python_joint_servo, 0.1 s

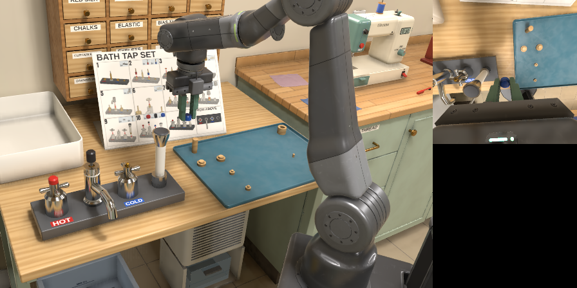R joints 20 30 79 0 71 22, 504 -229 219, 0 0 -100, -66 -75 0, 21. Torso joints 426. Camera 158 769 760, 22 -83 -51, -95 -30 9
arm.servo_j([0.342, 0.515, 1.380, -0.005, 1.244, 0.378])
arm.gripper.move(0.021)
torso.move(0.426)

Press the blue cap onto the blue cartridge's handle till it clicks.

arm.servo_j([0.246, 0.520, 1.332, 0.001, 1.288, 0.472])
arm.gripper.move(0.000)
